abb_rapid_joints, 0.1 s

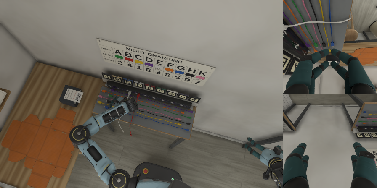R joints 26 77 22 132 -91 108 128, 391 -349 1229, 57 0 -82, 0 100 0, 112, tips 19 -66 131, 19 66 131, -19 66 131, -19 -66 131. L joints 83 67 -97 107 55 -97 36, 462 426 958, 7 56 -83, -99 11 -1, 2, tips 19 10 131, 19 -9 131, -19 -10 131, -19 9 131. Torso joints 740. Base. Camera 150 156 2227, 32 9 -94, 27 -96 0
T_ROB_R: MoveAbsJ [26.1,76.8,22.1,132.0,-91.1,108.5,128.3], vmax, fine, tool0;
T_ROB_R: g_MoveTo 111.7;
T_ROB_R: Set_thumb [18.6,-65.9,131.1];
T_ROB_R: Set_index [18.6,65.8,131.2];
T_ROB_R: Set_middle [-18.6,65.8,131.2];
T_ROB_R: Set_ring [-18.6,-65.8,131.2];
T_ROB_L: MoveAbsJ [83.2,66.9,-97.5,107.1,55.1,-97.3,36.3], vmax, fine, tool0;
T_ROB_L: g_MoveTo 2.4;
T_ROB_L: Set_thumb [18.9,9.7,131.0];
T_ROB_L: Set_index [18.6,-8.9,130.8];
T_ROB_L: Set_middle [-18.6,-9.8,130.9];
T_ROB_L: Set_ring [-18.6,9.4,130.7];
Set_torso [740.0];
Set_base [0.0,0.0,0.0];

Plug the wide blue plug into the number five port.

T_ROB_R: MoveAbsJ [26.2,76.9,22.1,132.0,-91.1,108.4,128.3], vmax, fine, tool0;
T_ROB_R: Set_thumb [18.6,-65.8,131.2];
T_ROB_R: Set_index [18.6,65.7,131.2];
T_ROB_R: Set_middle [-18.6,65.7,131.2];
T_ROB_R: Set_ring [-18.6,-65.7,131.2];
T_ROB_L: MoveAbsJ [80.6,67.9,-97.7,100.7,56.1,-93.8,36.1], vmax, fine, tool0;
T_ROB_L: g_MoveTo 2.8;
T_ROB_L: Set_thumb [18.9,9.8,131.0];
T_ROB_L: Set_index [18.6,-9.2,130.9];
T_ROB_L: Set_ring [-18.6,9.3,130.8];
Set_base [-0.1,-0.1,0.0];
